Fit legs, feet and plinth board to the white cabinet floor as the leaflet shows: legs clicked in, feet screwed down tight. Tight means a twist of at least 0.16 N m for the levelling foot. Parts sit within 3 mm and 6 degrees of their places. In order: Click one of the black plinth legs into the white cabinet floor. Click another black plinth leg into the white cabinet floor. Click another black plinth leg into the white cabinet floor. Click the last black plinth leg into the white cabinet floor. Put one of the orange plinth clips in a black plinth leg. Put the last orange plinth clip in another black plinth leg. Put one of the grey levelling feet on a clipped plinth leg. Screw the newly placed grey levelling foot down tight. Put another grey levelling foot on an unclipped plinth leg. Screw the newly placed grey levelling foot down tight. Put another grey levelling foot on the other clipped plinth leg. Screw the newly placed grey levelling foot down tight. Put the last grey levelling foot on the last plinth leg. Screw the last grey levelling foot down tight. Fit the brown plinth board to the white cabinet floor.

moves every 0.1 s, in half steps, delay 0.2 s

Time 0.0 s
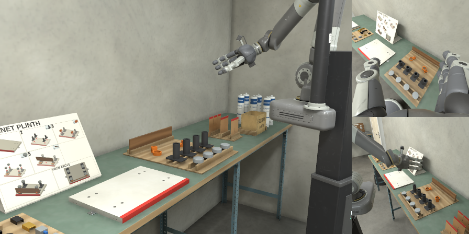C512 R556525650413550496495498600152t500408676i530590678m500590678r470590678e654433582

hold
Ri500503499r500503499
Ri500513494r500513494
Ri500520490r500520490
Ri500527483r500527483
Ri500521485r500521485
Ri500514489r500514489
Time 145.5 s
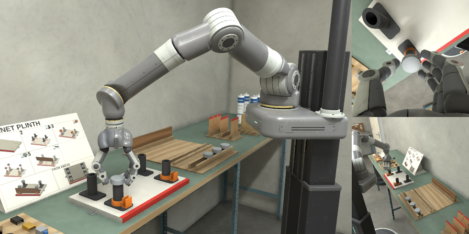C512 R450610507502600502590497544061t500458676i530536678m500542678r470537677e530488492

R503500501500386500500i500502500
R501498502500386500500m500499500r500501500
R500498500500386500500
R502500499500386500500
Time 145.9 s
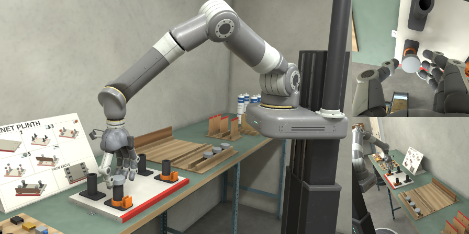C512 R450610507500600503522497597059t500458676i530539678m500540678r470539678e528480500

R503500501499386498500
R502500503499388498500
R502498503500388500500
R501500502500386500500
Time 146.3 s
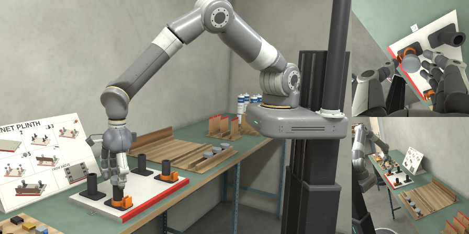C512 R450610507498600502439497579058t500458676i530539678m500540678r470539678e525475511

R500498500500386500500
R501500502500388500500
R499500503500388500500
R499500503499386498500
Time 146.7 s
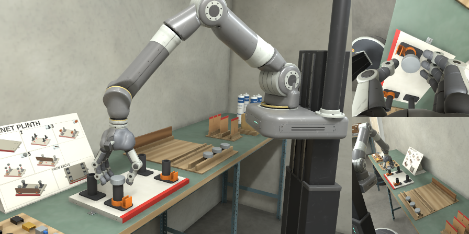C512 R450610508497600500400497503058t500458676i530539678m500540678r470539678e522472522

R499500503499386498500
R499500503500386500500
R498500501500388500500
R498500501502390499500
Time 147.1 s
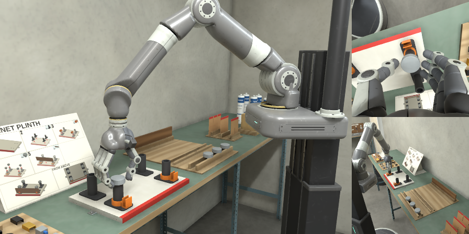C512 R450610508498600498435497424058t500458676i530539678m500540678r470539678e519472534

R498500501500392500500
R497500499500392500500
R498500501500392500500
R500500500500392500500e488512525
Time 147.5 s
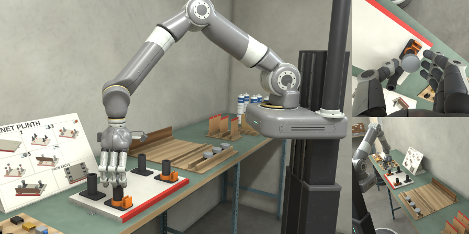C512 R450610508500600498514498401058t500458676i530539678m500540678r470539678e515474543

R499500498500392500500
R499500498500392500500
R499502498502392499500e488520532
R501502497500392500500e480534560
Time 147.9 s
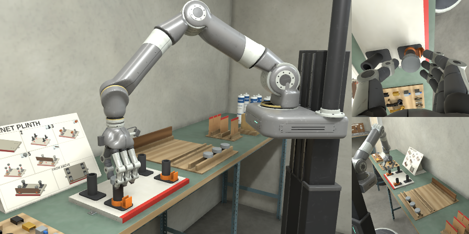C512 R450610508502600499583498444058t500458676i530539678m500540678r470539678e513477549

R502500499499402498500e479544575
R498498501500444500500e488530549
hold
R501500497500498500500
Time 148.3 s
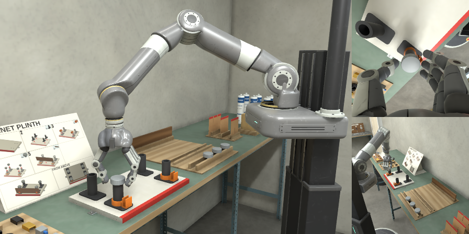C512 R450610508503600501600497508058t500458676i530539678m500540678r470539678e509484561

hold
hold
hold
Rt500501500m500499500
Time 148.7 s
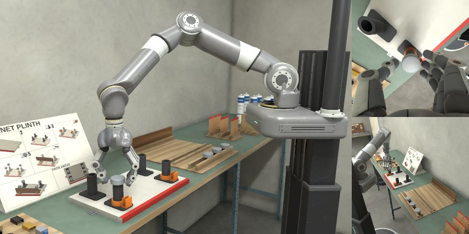C512 R450610508503600501600497509058t500458676i530539678m500540678r470539678e509485561

R502500499500498500500t500509500i500491500m500490500r500491500
R500500500500494500500t500512500i500489500m500488500r500488500
R500500500500498500500t500504500i500498501m500499500r500499501
R498500501500508500500t500504499i500501500m500498499r500501500
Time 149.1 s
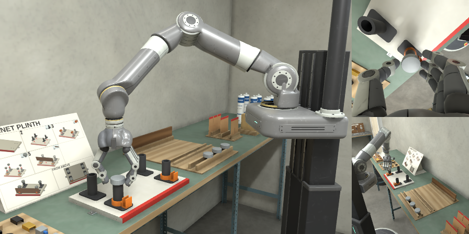C512 R450610508503600501599497511047t500464676i530533678m500534679r470533678e509485561

R498500501500528500500t500513495i500497498m500492497r500497498
R500500500500550500500t500523492i500490497m500486496r500489497
R503500501500576500500t500522492i500490497m500485496r500490497e514470457
R503498501500598500500t500524492i500490498m500480496r500489498e523454427
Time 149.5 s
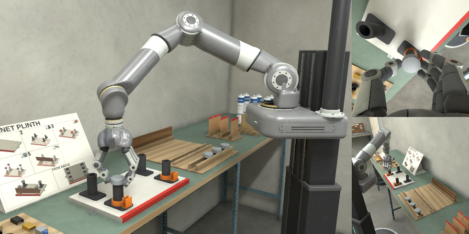C512 R449610508503600500599497490044t500468675i530529676m500535678r470529677e509484560

R504498499501608502500i500493499m500478495
R504498499501610502500i500495499m500477495r500495499
R505498497500608500500t500523492i500496500m500475494r500496499
R505498497500608500500t500524492m500474494
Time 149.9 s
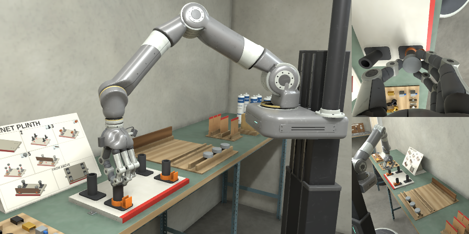C512 R449610509502600498562497422043t500470675i530520675m500536678r470519675e513477549

R504498495501608502500t500523492
R504498495501608502500
R501498494500608500500t500521493i500499500m500476495r500499500
R501498494500608500500t500519494i500501500m500479495r500501500
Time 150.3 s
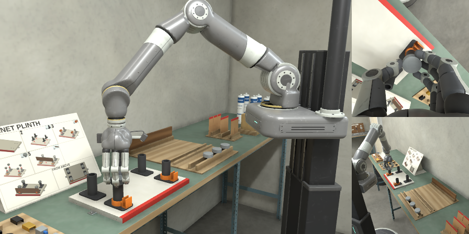C512 R450610509500600497484497401043t500470675i530518675m500536678r470518675e516474542

R500498493501610502500t500517495i500502501m500480496r500502501
R498498494501612502500t500516495m500482496
R498498494500612500500t500515496m500480496r500502501
R497500495500614500500t500515496i500502500m500481496
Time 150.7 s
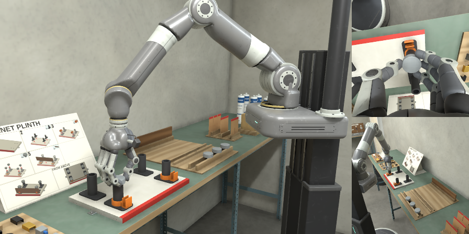C512 R451610508498600498415497447043t500469675i530520676m500536679r470519675e519472532

R497500495500614500500t500514496m500483496r500502500
R496500498500614500500t500513496i500502500
R496500498500614500500r500502500e518512437
R496500498502614499500t500515495m500483496r500500501
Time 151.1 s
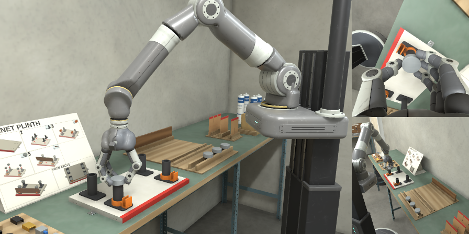C512 R451610507497600500405498531043t500469676i530522676m500535679r470521676e522472521

R497500499503614501500t500517495i500499500m500482496r500499500
R496500501501614502500t500518495i500498500m500481496r500498500
R497500502500612500500
R498500504500614500500t500516495i500499500
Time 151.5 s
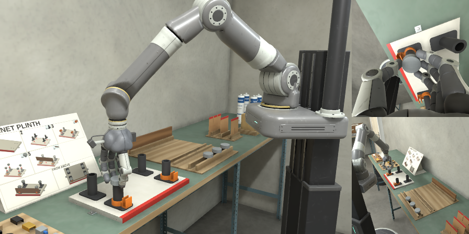C512 R450610507499600502464497593043t500469676i530521676m500535679r470521676e526476508

R498500504500614500500t500514495i500501500m500484496r500501500
R498500504500614500500t500512497i500502501m500485497r500502501
R499500506500614500500t500511497i500503501m500486497r500503501
R501500504500614500500t500510497m500484496
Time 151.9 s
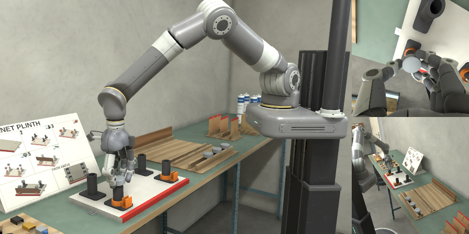C512 R450610507501600502548497587043t500469676i530521676m500536679r470521676e528482499

R501500504500616500500i500502500
R502502506500616500500
R501502504500616500500t500511497
R502502506502616499500t500513496i500499499m500484496r500499499
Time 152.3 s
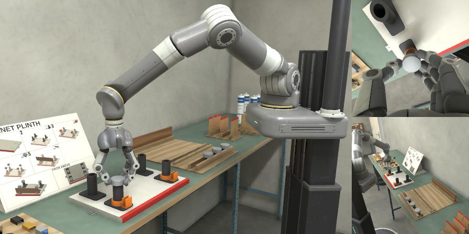C512 R450610507502600501598498519043t500469676i530524677m500535679r470523677e531489491

R503502508502590499500t500515495i500498499m500483496r500498499
R502502503500544500500
Rt500517495i500497500m500482496r500498500
Rt500517495
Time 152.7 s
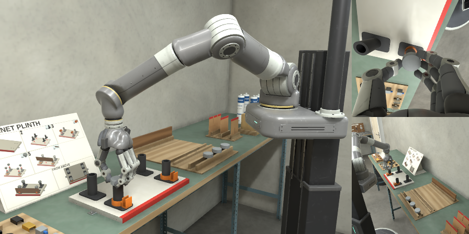C512 R449610507502600499591498458043t500469676i530523676m500535679r470522676e532495486

hold
R505502504500502500500t500509498i500499500m500490499
R505502504500506500500t500499500i500500499m500499500r500501500
R505502504500508500500t500498500i500502500m500501500r500503500e503512491
Rt500497500i500504500m500503500r500504500
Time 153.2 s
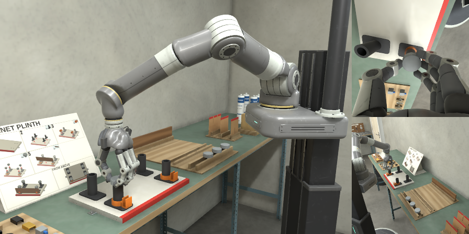C512 R449610507502600499590498457043t500469676i530522676m500535679r470520676e532495485

Rt500497500i500505500m500504500r500505500
Rt500493500i500511501m500507500r500512501
Rt500483499i500519501m500514499r500521501
Rt500478500i500525502m500519499r500526502
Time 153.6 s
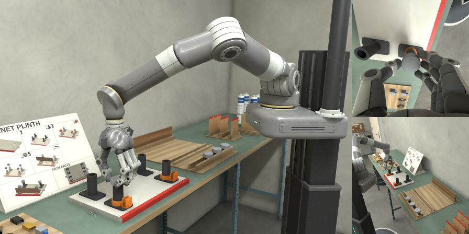C512 R450610508502600499589498454051t500465676i530527676m500539679r470525676e533496484

Rt500483500i500520501m500513499r500520501
Rm500505499r500512500
Rr500505500
Rt500499500m500499500
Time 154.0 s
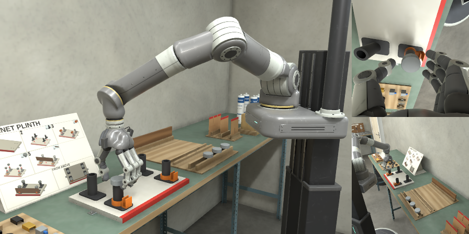C512 R450610508502600499589498454087t500445676i530551678m500556678r470551678e533496484

R500488500
R501474502500498500500
R508458512500492500500
R519448524500484500500
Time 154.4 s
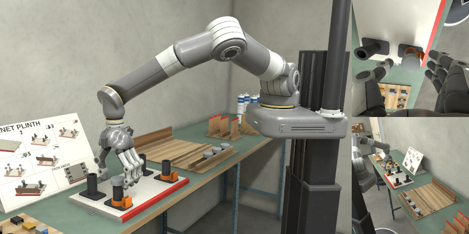C512 R450609508502600499589498454088t500444676i530554678m500555678r470554678e534494484

R534460542500470500500
R547482562500456500500
R560496580499444498500
R569498594499434498500
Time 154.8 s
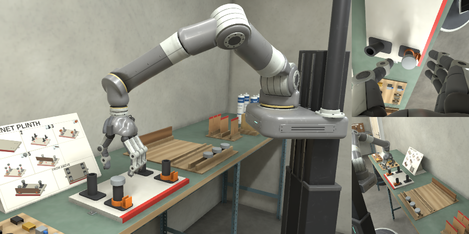C512 R455600515502600499596498471088t500444676i530554678m500555678r470554678e537483489

R573498600500430500500
R574500602500428500500
R576500601500428500500
R576500601500428500500
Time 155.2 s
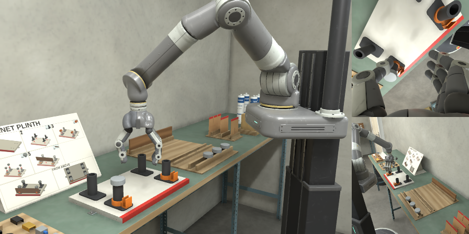C512 R471600536501600499598499522088t500444676i530554678m500555678r470554678e538467503

R576498601500428500500
R576498601499428498500
R574500602499428498500
R574500602500428500500
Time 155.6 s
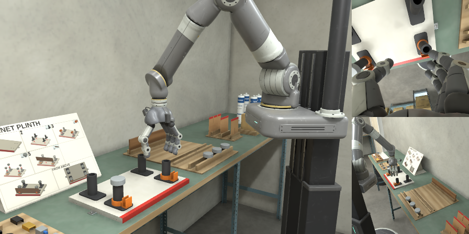C512 R488600558501600500571500571088t500444676i530554678m500555678r470554678e539454524

R574500597500430500500
R572500596502432499500
R569500594502434499500
R566500590500436500500
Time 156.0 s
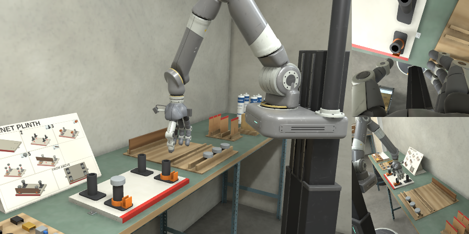C512 R504600581501600499523500597088t500444676i530554678m500555678r470554678e543447545

R565500589500438500500
R566500586500440500500
R562500584500440500500
R562500584502440499500
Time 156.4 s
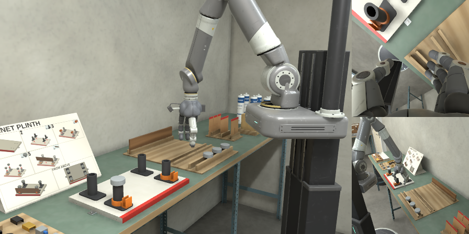C512 R519600601500600500474500597088t500444676i530554678m500555678r470554678e548444563

R562500584502442499500
R558512579500446500500
R554532572500450500500
R539552553500462500500
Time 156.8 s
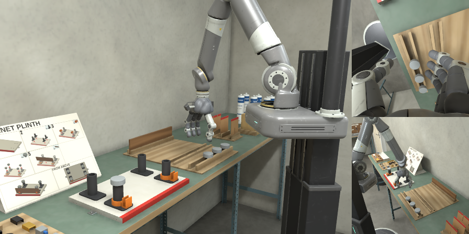C512 R533600619500600500434500575088t500444676i530554678m500555678r470554678e555445579

R521566531501478502500
R511560512503490501500
R502540503
R499520498
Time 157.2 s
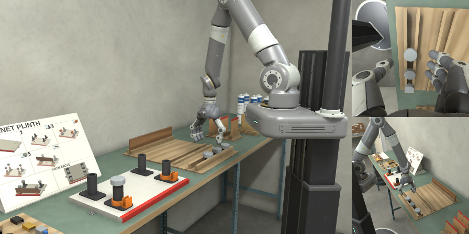C512 R540612629500600499418500557088t500444676i530554678m500555678r470554678e553453595

hold
R500500500500500500500
hold
hold
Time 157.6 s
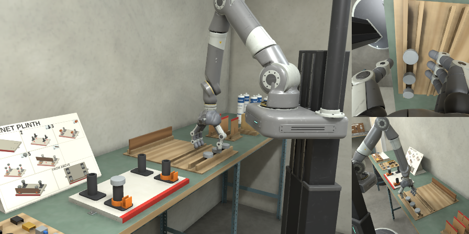C512 R540616629500600500417500556088t500444676i530554678m500555678r470554678e552454597

hold
hold
R499508498t500506500i500494500m500494500r500494500
R499518498t500512500i500488500m500488500r500488500
R497530499t500512500i500488500m500488500r500488500
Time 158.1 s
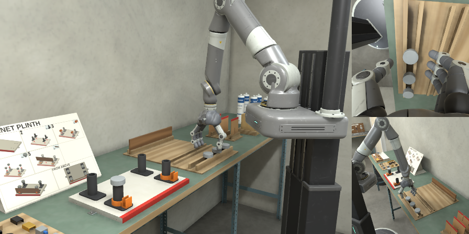C512 R540617629500600500417500556086t500444676i530553678m500554678r470553678e552455597

R497536499t500512500i500488500m500488500r500488500
R499532498t500512500i500488500m500488500r500488500
R499522498t500512500i500488500m500488500r500488500
R502510499t500502500i500499500m500499500r500499500
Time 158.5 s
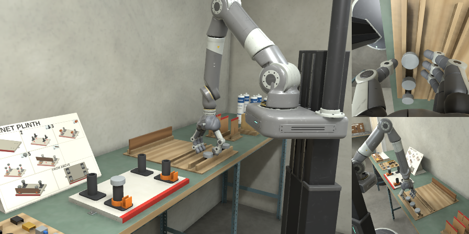C512 R539624629500600500417500556057t500458676i530538678m500539678r470538678e549460603

R500502500t500507498i500497499m500497499r500497499
R500500500t500511497i500495499m500494499r500495499
Rt500516496i500491498m500491498r500491498
Rt500513497
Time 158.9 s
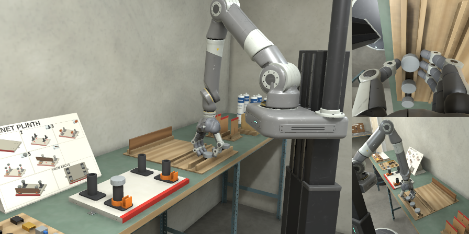C512 R540625629500600500417500556045t500466675i530532677m500534678r470532678e549461604

Ri500495499m500488498r500495499
Ri500497500m500485498r500496500
Rt500510497i500497500m500485497
Rt500511497m500484497
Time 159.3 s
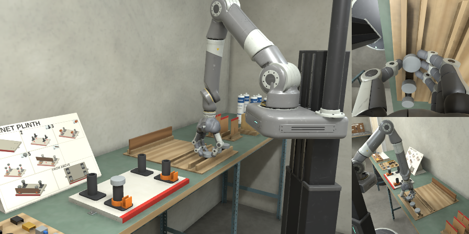C512 R540625629500600500417500556043t500469675i530524676m500536678r470524676e549461604

Ri500498500r500498500
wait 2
R500488500t500509498i500501500m500487498r500501500
R500472500t500508499m500488498
R500448500t500506499i500502501m500488498r500502500
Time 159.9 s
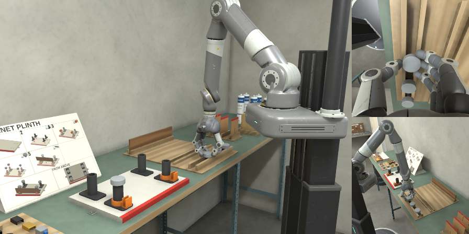C512 R540625629500600500417500556043t500469675i530522676m500536679r470522676e550460603

R500426500i500502501m500489498
R494414495500496500500t500505499i500502501r500502501
R487412487499488498500t500504499i500502500m500490498r500502501
R469420473499474498500t500503499i500502500
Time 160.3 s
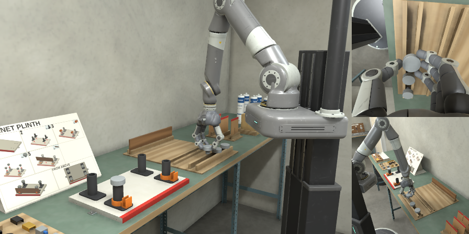C512 R539612629499600500417499556044t500469675i530524677m500536679r470524677e555450591

R451436456499458498500r500502500
R432462440499440498500m500489497r500501500
R416486426500428500500t500507499i500499500m500488497r500499500
R409498419500422500500t500511497i500497499m500487497r500497499
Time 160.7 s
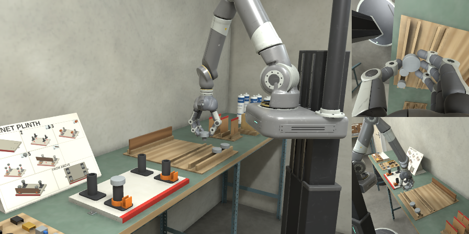C512 R531596622500600500406500533044t500468676i530526677m500535679r470526677e559442577

R405500417500420500500t500513497i500496499m500486497r500496499
R405500417500418500500t500512497i500498499m500487497r500498499
R405500417500418500500t500510498i500499500m500488498
R404500416498418501500t500507499i500501501m500489498r500501501
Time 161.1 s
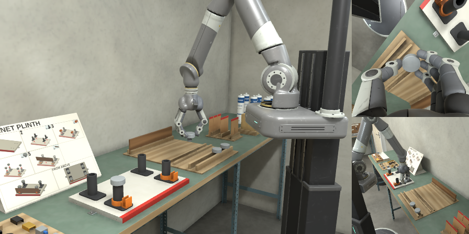C512 R511595604500600501404500473043t500469676i530523676m500535679r470523677e554443572

R404500416498418501500t500504499i500502501m500489498r500503501
R407500416500420500500t500502499i500503501m500490498r500503501
R407498416500420500500t500502499m500491498r500503500
R405500417498418501500t500502499i500503500m500492498
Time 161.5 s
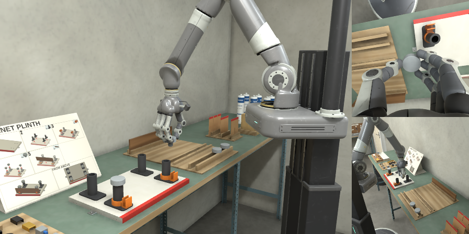C512 R489595585500600501439501421044t500469676i530524677m500536679r470524677e545447569

R406500419498418501500t500504499m500491498r500501500
R406500419498420501500t500507498i500499500m500490498r500499500
R407500416498420501500t500512497i500496499m500488497r500496499
R407500416498420501500t500515496i500495499m500486497r500495499e447546483
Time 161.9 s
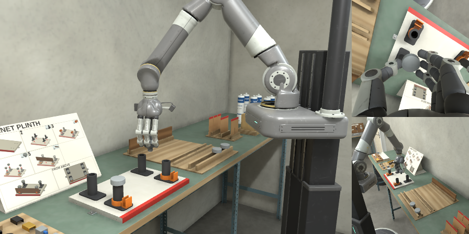C512 R468595566501600501498501400044t500467676i530527677m500534679r470526677e534455567

R405500417499418503500e445552479
R405500414499418503500t500511497m500487497r500499500
R408500418499420503500t500507498i500501500m500488497r500501500
R412500424500424500500t500504499i500503501m500489498r500503501
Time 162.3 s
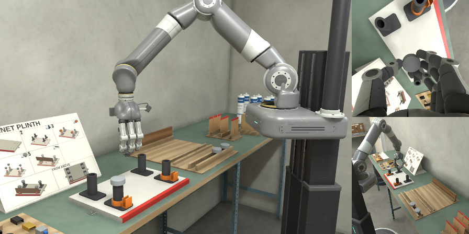C512 R447595547500600500558500418043t500469675i530522676m500536679r470522676e521467563

R419502431500430500500t500502500i500504501m500490498r500504501
R435512443499444503500t500502500m500491498
R452520458499460503500
R473524478499476503500t500503499
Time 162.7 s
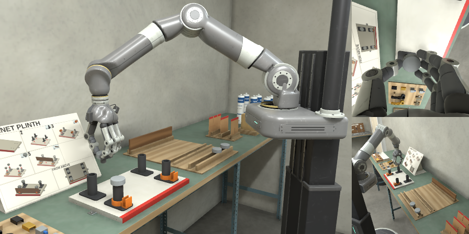C512 R428595531501600500592499462044t500468676i530525677m500535679r470525677e510483557

R490524492499490503500t500504499m500491498
R497516499t500505499m500490498
Rt500507498i500499500m500490498r500499500
hold
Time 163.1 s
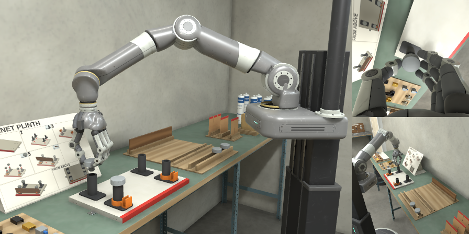C512 R423601526500600501597500477044t500467676i530526677m500534679r470526677e507489555

hold
hold
hold
hold
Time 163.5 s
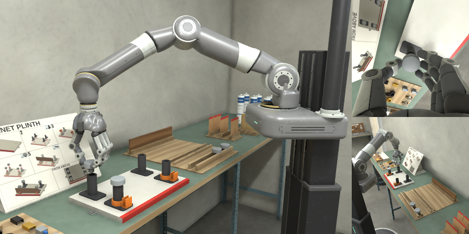C512 R423601526500600500597500476044t500467676i530525677m500534679r470526677e507488555

Rt500505499i500501500m500491498r500501500
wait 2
R500504500499500498500m500490498
R500510500498500497500t500507499i500499500r500499500
R501514502499500496500t500507498
R501514502
R500514500t500506498m500491498
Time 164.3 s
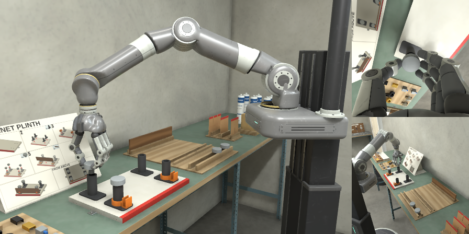C512 R423603527502600500597498476044t500467676i530525677m500534679r470525677e506491555

R500510500t500505499i500501500r500501500
R500506500
hold
Rm500490498
